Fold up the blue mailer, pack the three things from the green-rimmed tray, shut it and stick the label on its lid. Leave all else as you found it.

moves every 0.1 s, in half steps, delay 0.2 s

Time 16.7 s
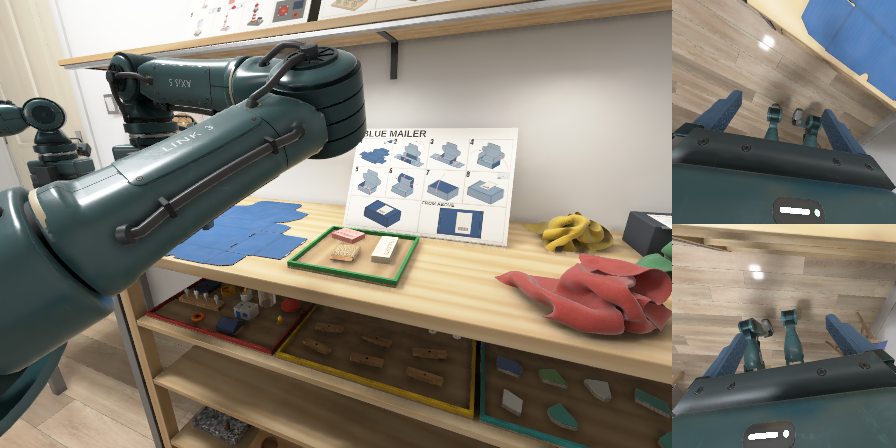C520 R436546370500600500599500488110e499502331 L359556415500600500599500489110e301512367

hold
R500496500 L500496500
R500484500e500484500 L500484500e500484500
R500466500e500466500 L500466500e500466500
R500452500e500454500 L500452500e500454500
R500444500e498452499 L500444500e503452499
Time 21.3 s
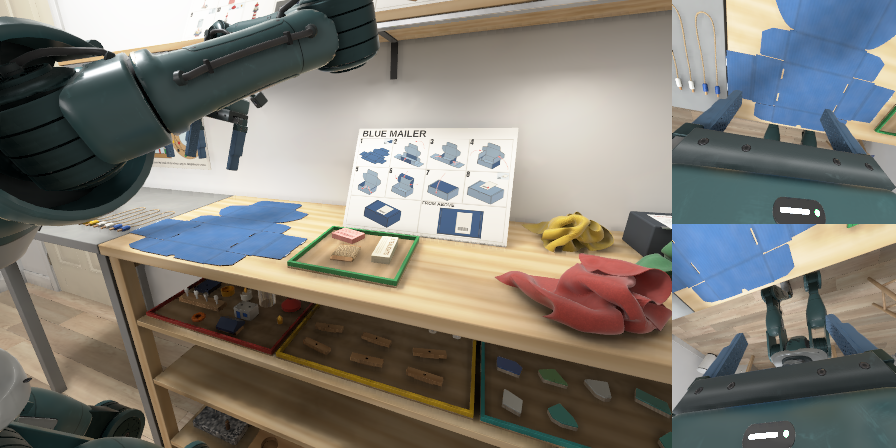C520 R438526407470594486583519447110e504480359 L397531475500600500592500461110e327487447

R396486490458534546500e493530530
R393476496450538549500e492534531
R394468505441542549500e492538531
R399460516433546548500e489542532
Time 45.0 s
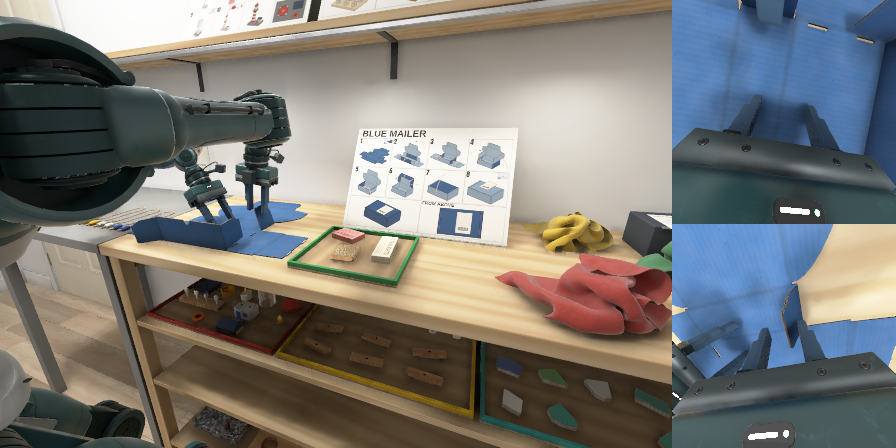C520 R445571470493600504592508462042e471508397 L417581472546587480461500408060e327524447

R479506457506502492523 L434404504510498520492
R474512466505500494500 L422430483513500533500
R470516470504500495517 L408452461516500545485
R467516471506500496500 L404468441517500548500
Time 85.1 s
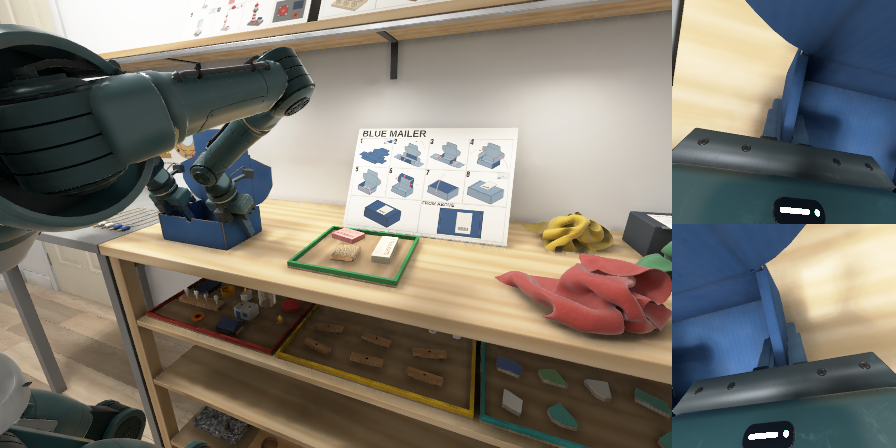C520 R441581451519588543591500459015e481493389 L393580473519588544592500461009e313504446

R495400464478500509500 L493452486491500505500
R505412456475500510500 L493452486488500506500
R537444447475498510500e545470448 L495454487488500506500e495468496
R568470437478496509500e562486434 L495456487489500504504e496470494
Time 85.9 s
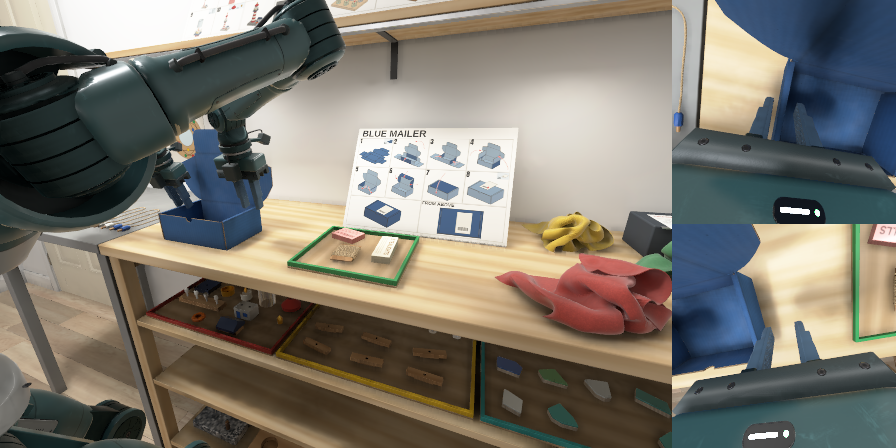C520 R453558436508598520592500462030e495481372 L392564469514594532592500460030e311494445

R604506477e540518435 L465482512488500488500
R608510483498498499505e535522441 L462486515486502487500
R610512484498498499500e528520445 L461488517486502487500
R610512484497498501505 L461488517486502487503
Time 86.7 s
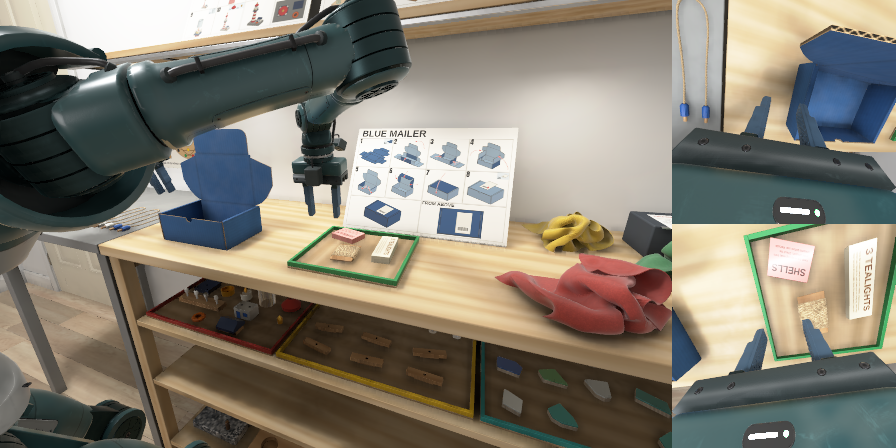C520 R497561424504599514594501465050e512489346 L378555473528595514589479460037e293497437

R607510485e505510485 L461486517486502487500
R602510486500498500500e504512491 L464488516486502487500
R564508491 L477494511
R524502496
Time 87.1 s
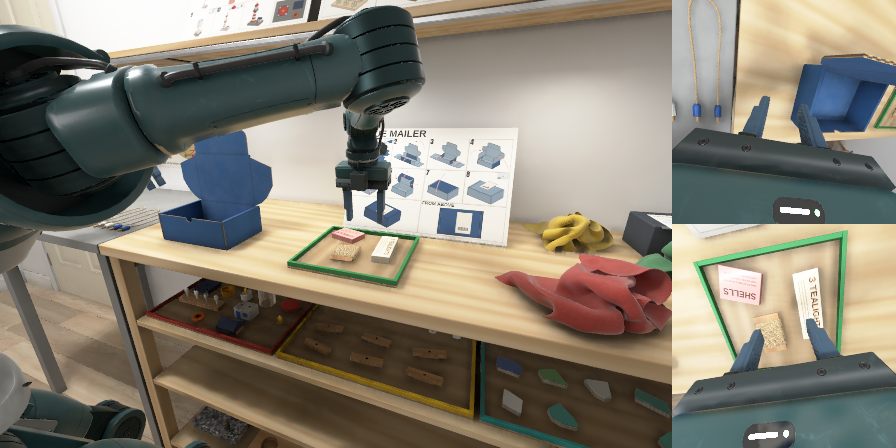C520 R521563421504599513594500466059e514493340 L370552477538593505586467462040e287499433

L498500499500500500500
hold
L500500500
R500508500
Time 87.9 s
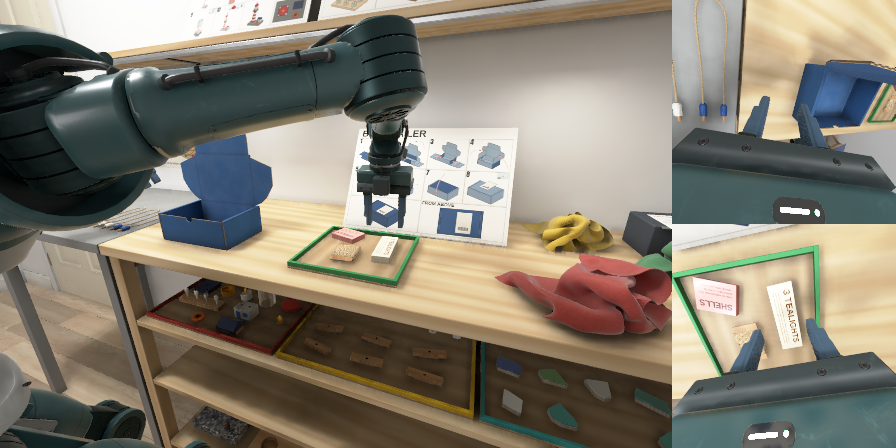C520 R529567419504599513594500467059e514495340 L367551478541591501585463462040e285500432

R500540500
R499534502
R499522502e501518503
Re501510498
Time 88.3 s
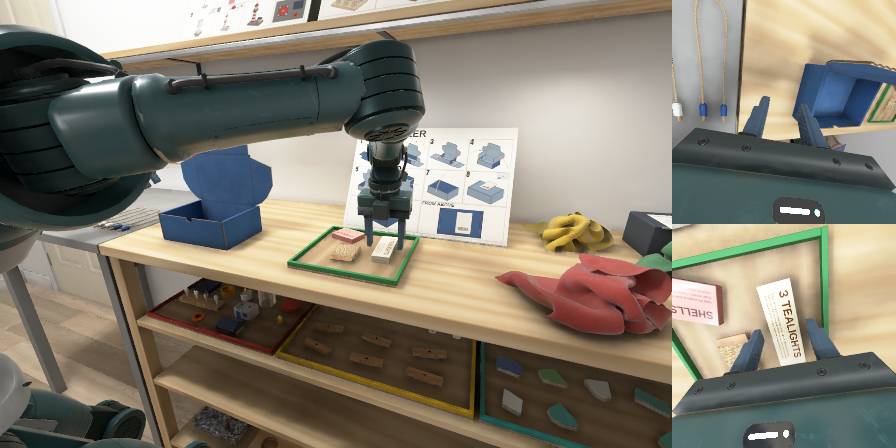C520 R529580419505599513594500465059e514501343 L367551478541591501585463462040e285500432

hold
R500502500500500500485
hold
R498502499
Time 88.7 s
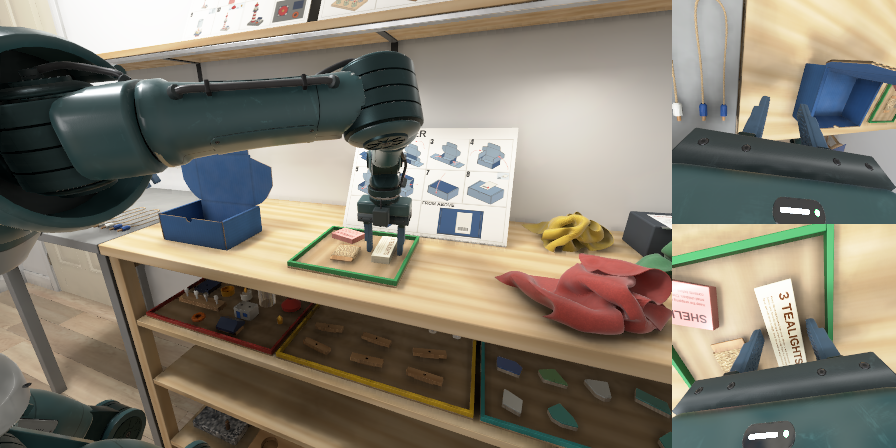C520 R529582419505599513594500465059e514502342 L367551478541591501585463462040e285500432

hold
hold
R500502500500500500485
hold
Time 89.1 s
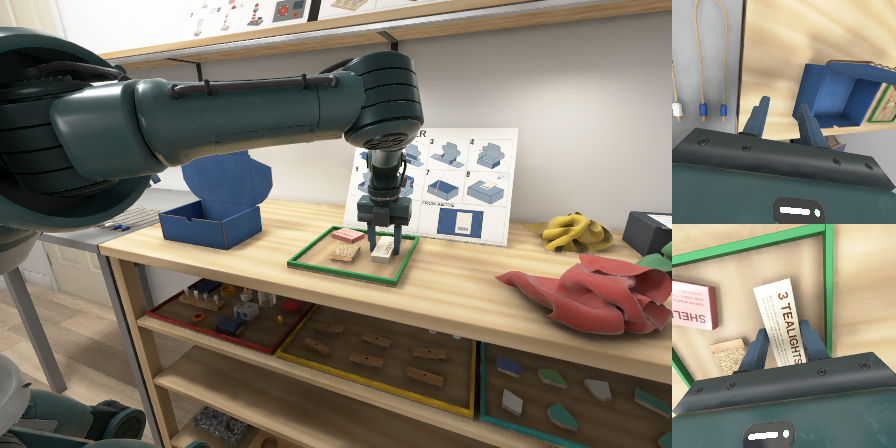C520 R529582419505599513594500465044e514502342 L367551478541591501585463462040e285500432

hold
hold
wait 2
R500472500e499482497 Le499492502
R500442500e501470489
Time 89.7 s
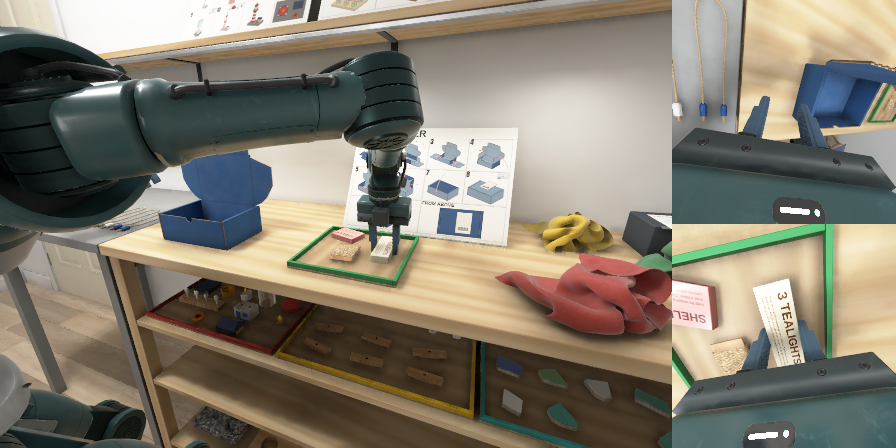C520 R529582419505599513594500465038e514502342 L367551478541591501585463462040e285500432

R499412502
R493406501
R471414504
R448442506
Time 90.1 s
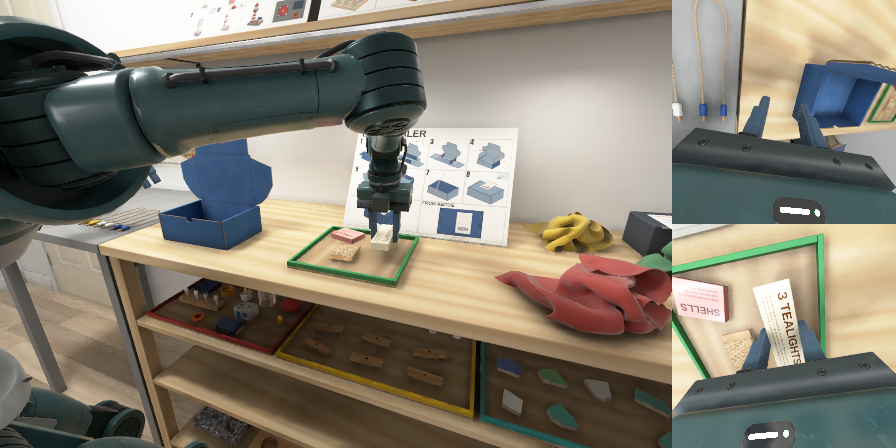C520 R529572419505599513594500466038e515497340 L367551478541591501585463462040e285499432

R423466512500502500500e495478506
R406486515e493478514
R395496516500502500500
R393498515
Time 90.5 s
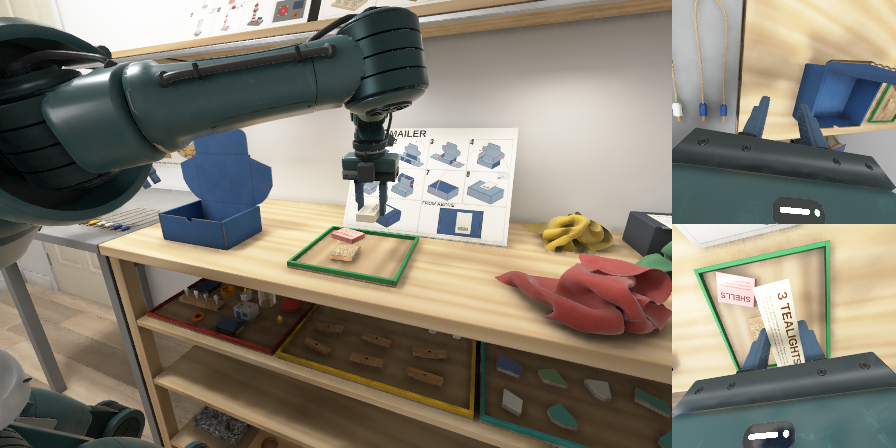C520 R516558421505599514594500465038e514491340 L367551478541591501585463462040e285499432

R393498515
R390498516500502500500e483482545
R390500516e478476551
R390500516
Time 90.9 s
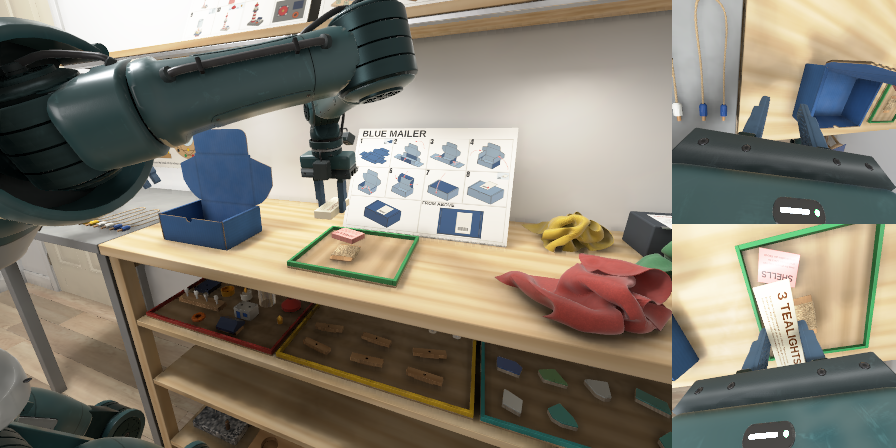C520 R497557424505599514593500464038e512489345 L367551478541591501585463462040e285499432

R392498517502500501500
R394500518502502501500
R395498525e456484570
R397500531e447484574
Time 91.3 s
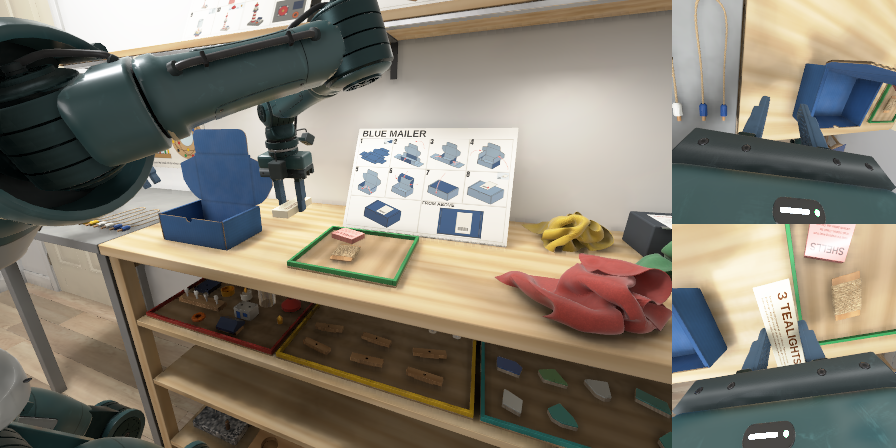C520 R473557428506599514593500463038e507485358 L367551478541591501585463462040e285499432

R398500538500500500500
R402502544500502500500
R402500548
R403500551e423502568
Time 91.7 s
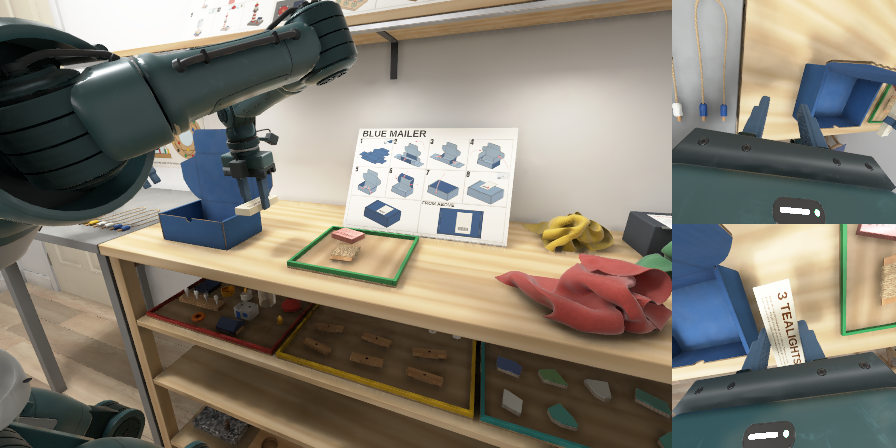C520 R452557435506599514592500462038e496483373 L367551478541591501585463462040e285499432

R403500551499500502500e416504564
R404500552499502502500e412510560
R407504551e413516552
R413506552e412518545
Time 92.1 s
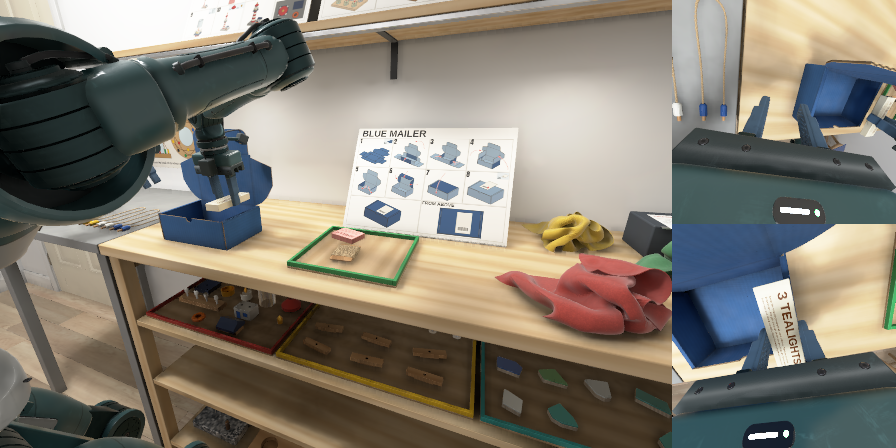C520 R431557446506599513592500461038e480484388 L367551478541591501585463462040e285499432

R420508553
R430510549
R459506531
R488502512
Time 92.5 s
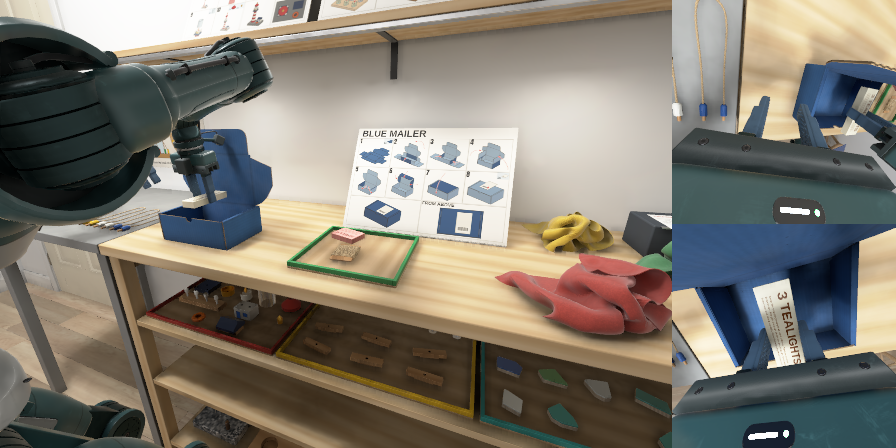C520 R412559457506599512592500460038e461488398 L367551478541591501585463462040e285499432

hold
hold
hold
hold
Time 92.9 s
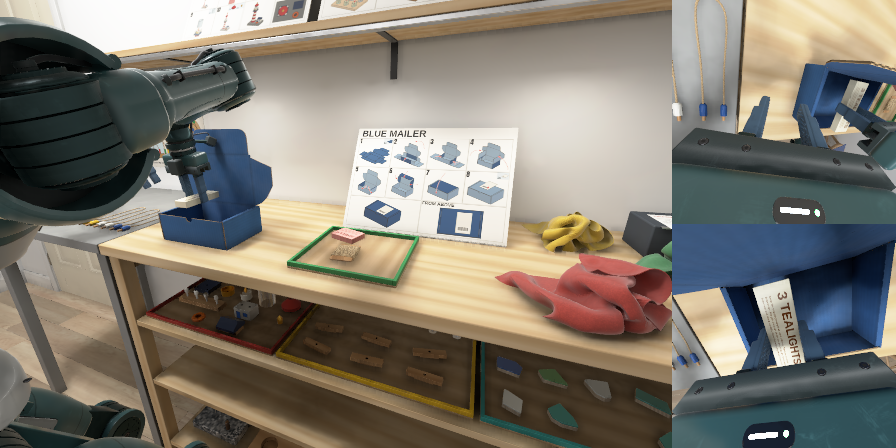C520 R407559461505599513592500460038e454490401 L367551478541591501585463462040e285499432

R501526498
R501552498500498500500
R498568499
R499568502e490530506
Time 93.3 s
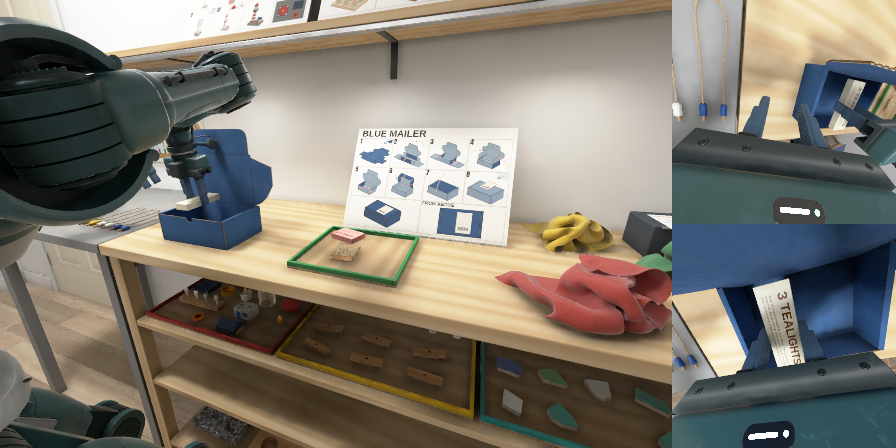C520 R407565460505599513592500461038e455493401 L367551478541591501585463462040e285499432

R500566500e490532506
R500558500e494530504
R498542499
R500526500500500500511
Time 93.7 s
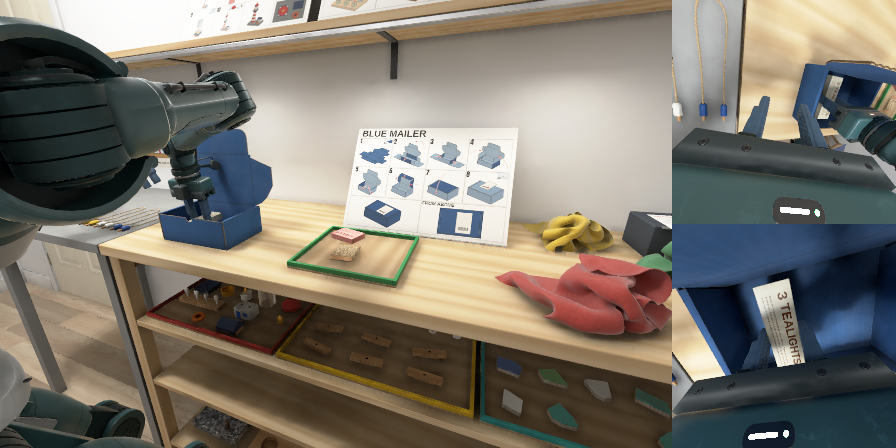C520 R407577460506599513592500461038e453499402 L367551478541591501585463462040e285499432

R500514500
hold
R500500500
hold
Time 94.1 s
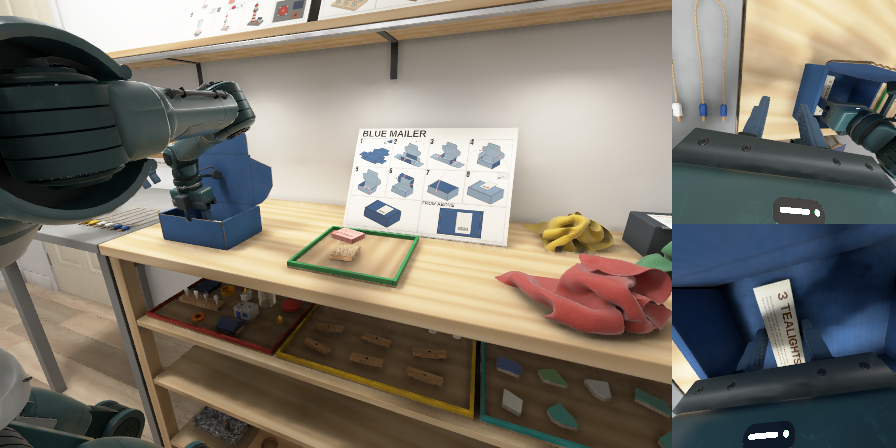C520 R407582461506599513592500461049e452503403 L367551478541591501585463462040e285499432

hold
R500470500
R501440498
R497412492
R495404482e515438487
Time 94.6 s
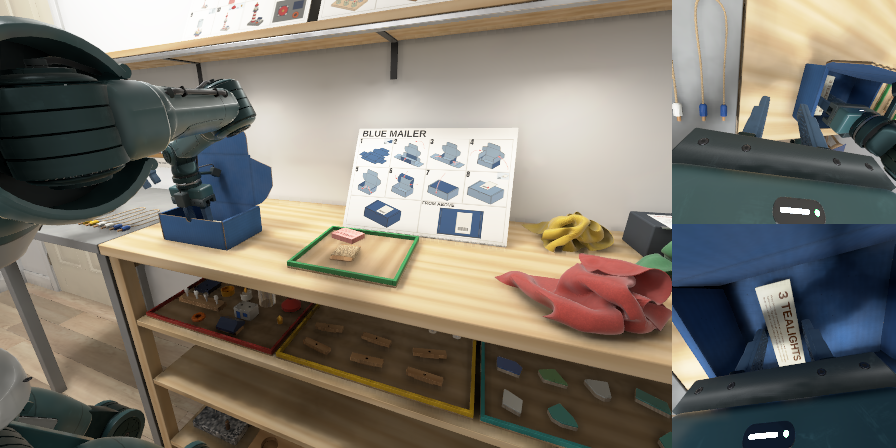C520 R407578461506599513592500461049e453502402 L367551478541591501585463463040e285499432

R509410476500502500500
R533430469
R563462461500504500500
R587488457500506500500e584476463
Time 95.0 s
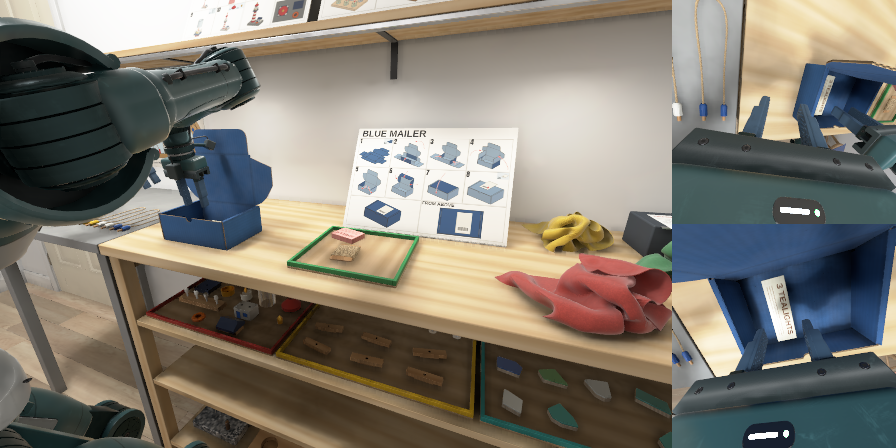C520 R408560456505599513592500460049e457490400 L367551478541591501585463462040e285499432

R599502454500508500500e588480455
R600502452500508500500e587484448
R601502451501508498500e582488444
R601502451501508498500e578492439
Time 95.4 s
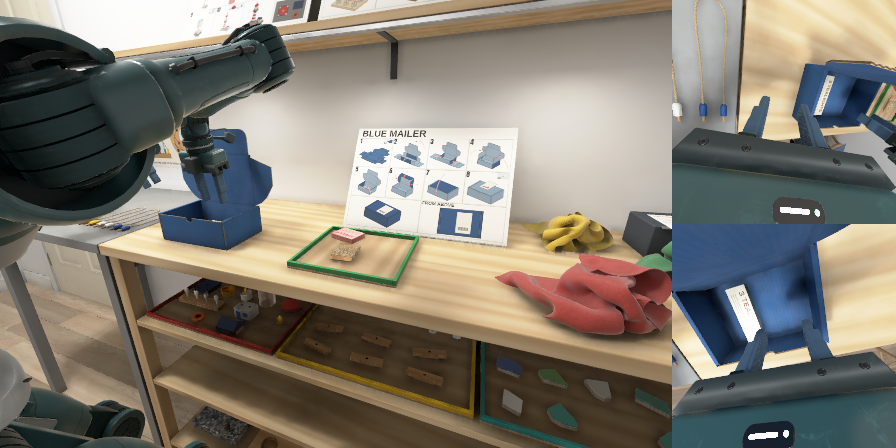C520 R428557446506599514590501456049e478483389 L367551478541591501585463462040e285499432

R599502454500508500500e573496435
R600502457498508499503
R601504469498508499500
R604506481498508499508
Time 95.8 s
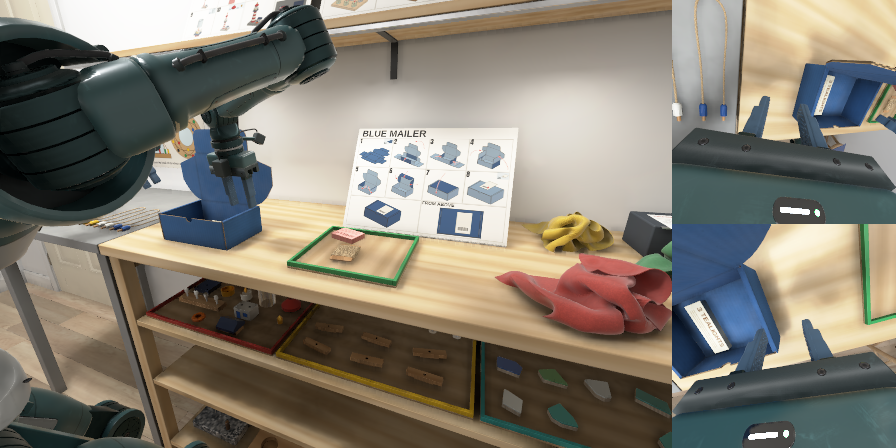C520 R447557437507599514587501451050e491482379 L367551478541591501585463462040e285499432

R605510499500510500500e538514454
R603512511500512500508e527514466
R603514520498514499500e519516478
R605516526497512501509e513518486
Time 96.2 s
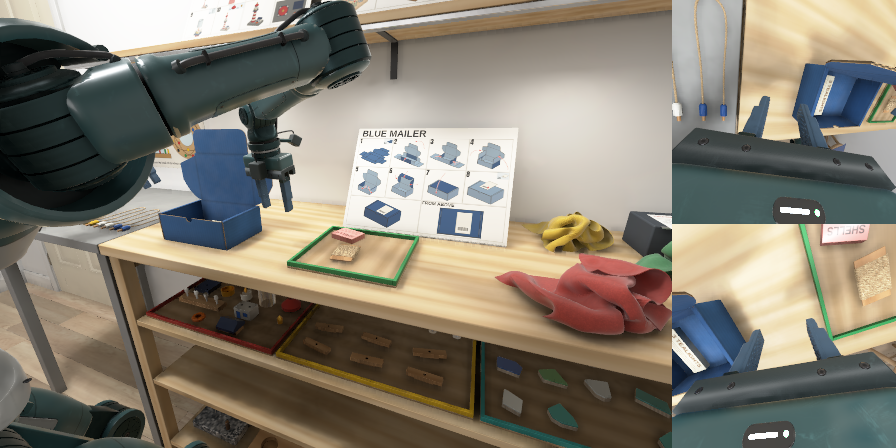C520 R472559434508599513583501445068e503485364 L367551478541591501585463462040e285499432

R606516528499512502500
R606516528500512500508
R606514528500514500500
R599514525500512500500
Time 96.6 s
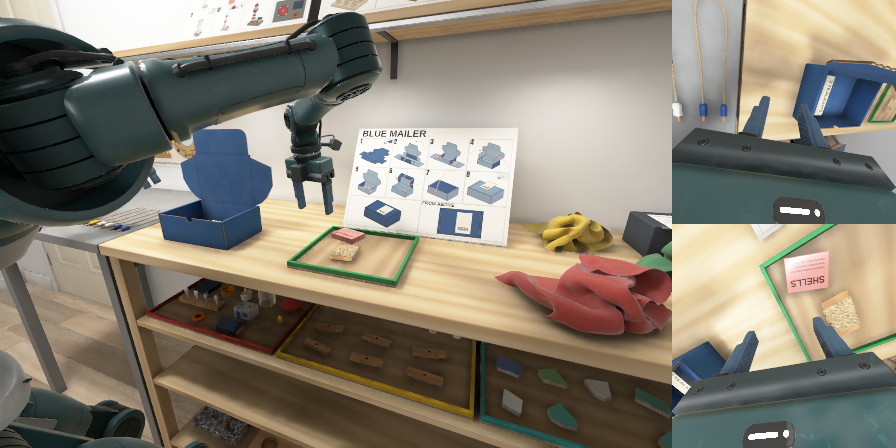C520 R494562439508599511578501437085e505490362 L367551478541591501585463462040e285499432

R561510516
R522504506501502498500
hold
hold
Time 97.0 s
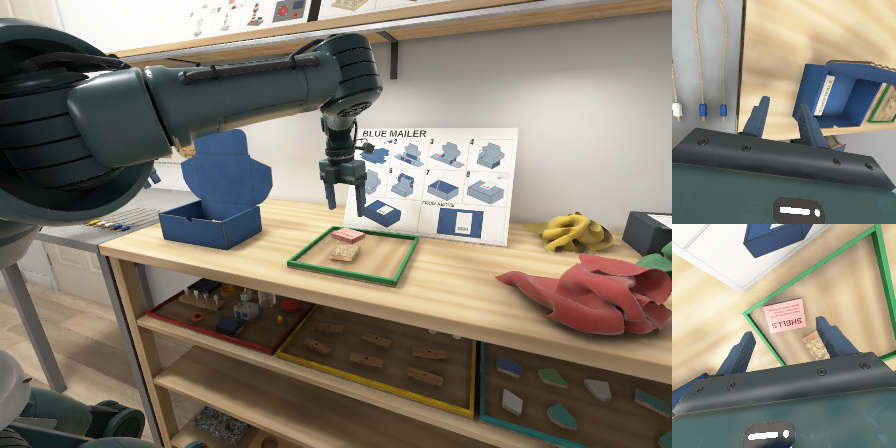C520 R508565443508599510574501433085e505493364 L367551478541591501585463462040e285499432

hold
hold
R502536501500498500504
R504570500500494500505e498526514
R503574499
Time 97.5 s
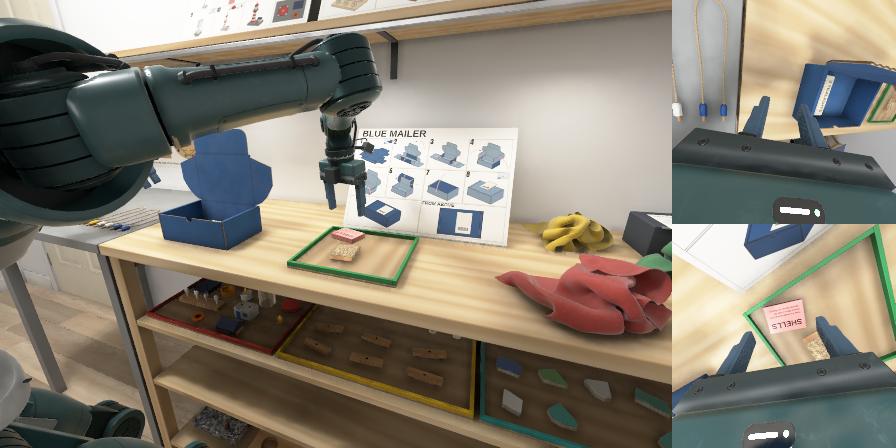C520 R508565443509599511574500433085e505495364 L367551478541591501585463462040e285499432

R502552501500496500500
R500540500
R500534500
R500522500
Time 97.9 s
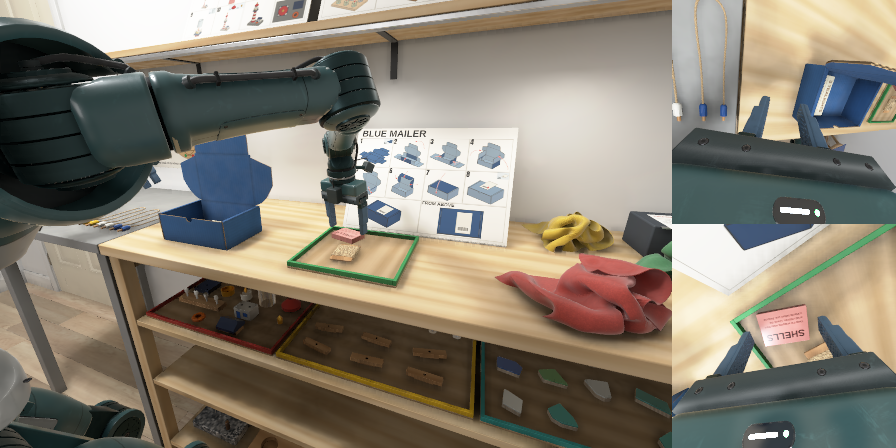C520 R509577443509599511576500435090e505499366 L367551478541591501585463462040e285499432

hold
hold
R500500500500500500486
hold
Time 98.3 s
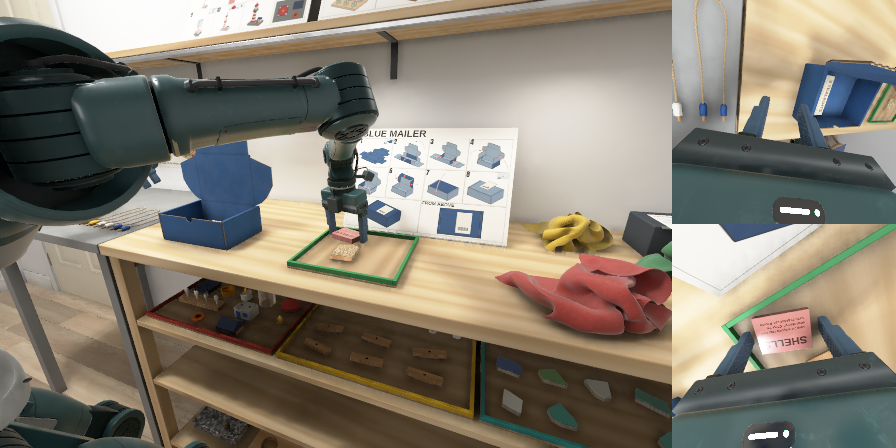C520 R509582443509599511576500436090e505501367 L367551478541591501585463462040e285499432

hold
hold
R500500500500500500485
hold
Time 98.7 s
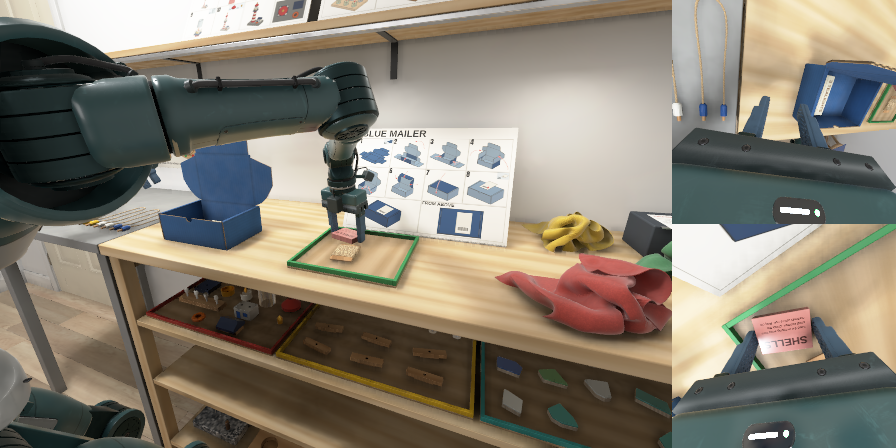C520 R509582443509599511577500436076e505501367 L367551478541591501585463462040e285499432

hold
hold
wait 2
R500470500500500500490
R500436500
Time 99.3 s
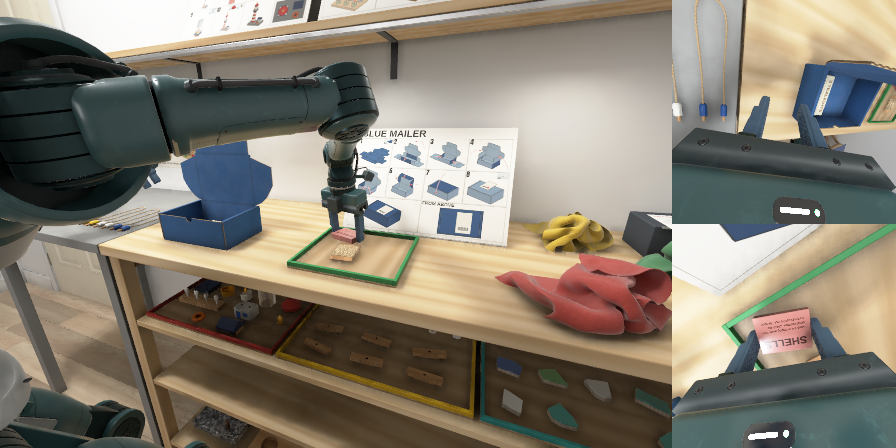C520 R509582443509599511577500436068e505501367 L367551478541591501585463462040e285499432

R496406500e502452487
R487402496
R464418492498498499500
R439446484500494500500
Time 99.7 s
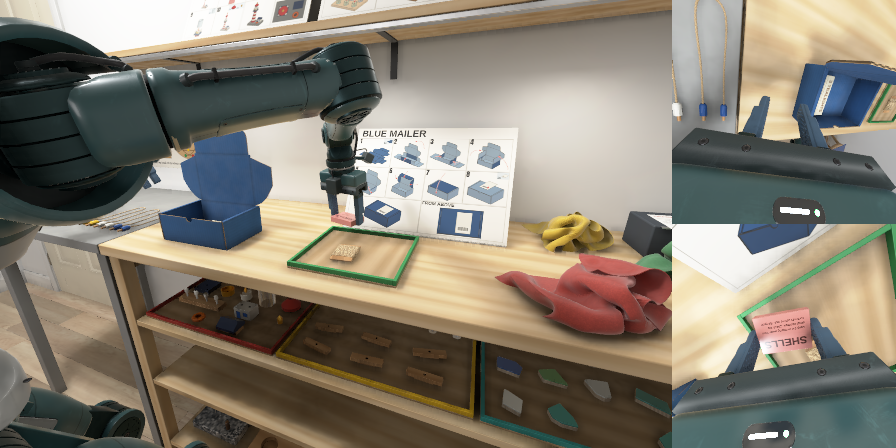C520 R508568443509599511577501436068e505496365 L367551478541591501585463462040e285499432

R415472479501490498500
R398488473501488498500
R387498473500488500500e490478506
R385498472500488500500
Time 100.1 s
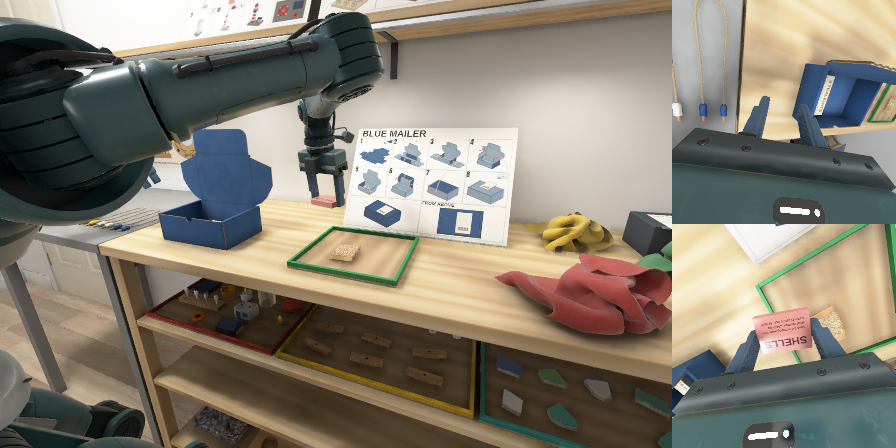C520 R491558439509599512580500440068e505488361 L367551478541591501585463462040e285499432

R388500475500488500500
R386500479500488500500
R390500494499488502500e466486544
R389500509499488502500e453486557
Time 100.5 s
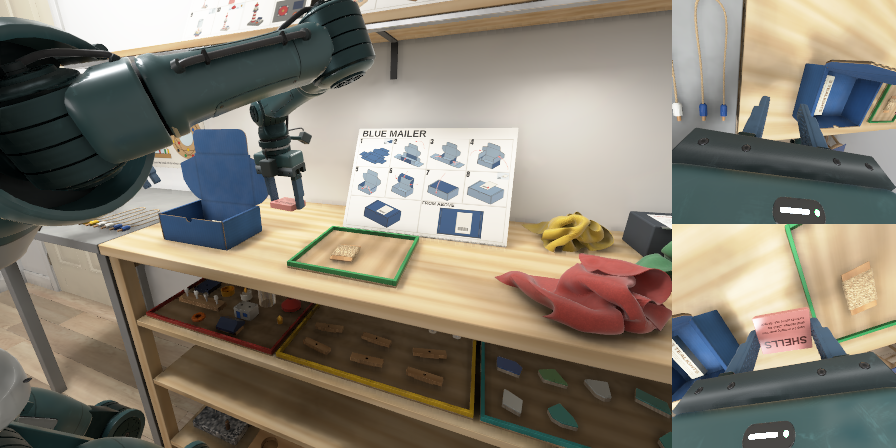C520 R470557434509599513585500447068e503484364 L367551478541591501585463462040e285499432

R393500529499486502500e440494569
R393502542497486501500e432502574
R398504551497486501500e426508571
R403506556499488502500e423512565
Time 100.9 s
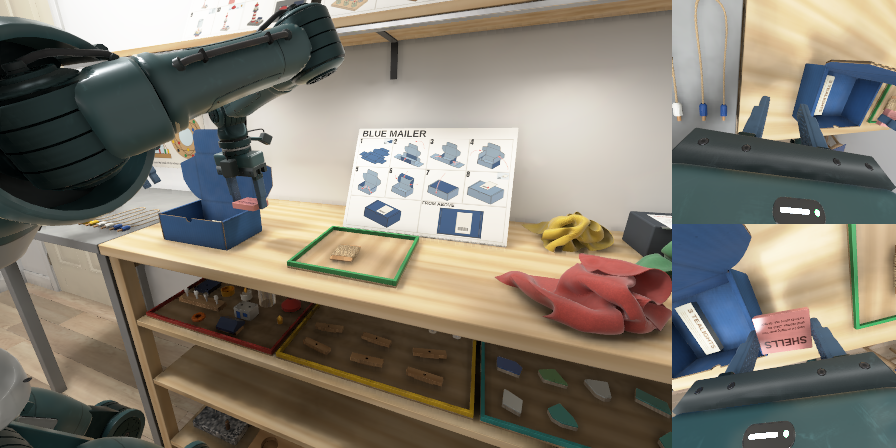C520 R446557438507599513589500455068e493482376 L367551478541591501585463462040e285499432

R413510556
R425512551
R454508531
hold
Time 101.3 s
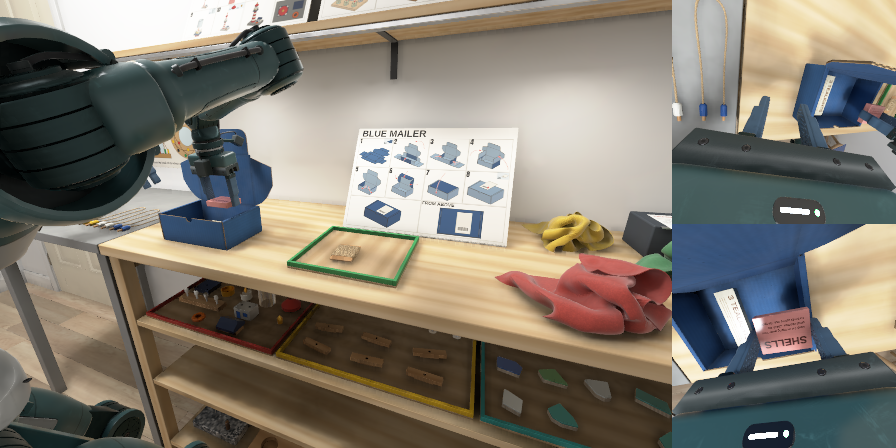C520 R427559449505599512592500461068e477485390 L367551478541591501585463462040e285499432

hold
hold
hold
hold
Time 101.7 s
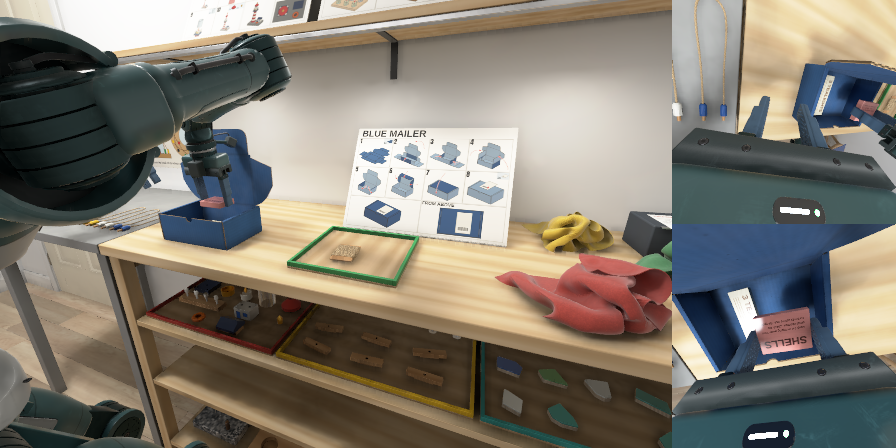C520 R423560452505599513592500461068e471487394 L367551478541591501585463462040e285499432

R501524503
R501552503
R499570502e496532509
R500570500e493532510
R500564500e494532508
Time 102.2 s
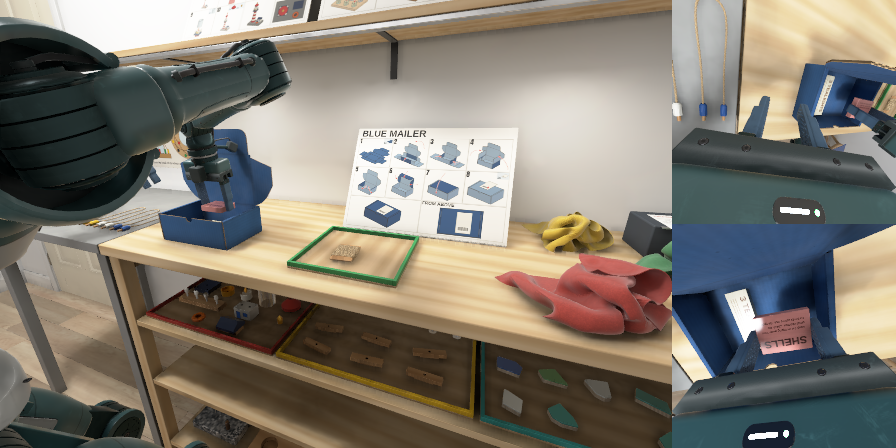C520 R423567452505599513592500461068e471491395 L367551478541591501585463462040e285499432

R500558500e495528506
R500544500e496522505
R498528499500500500512
R500512500
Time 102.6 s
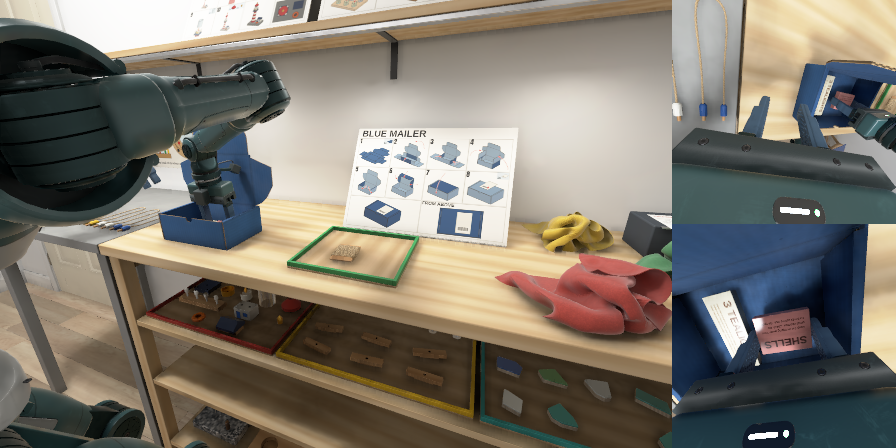C520 R423580452505599513592500461068e469497397 L367551478541591501585463462040e285499432

R500504500
hold
hold
hold
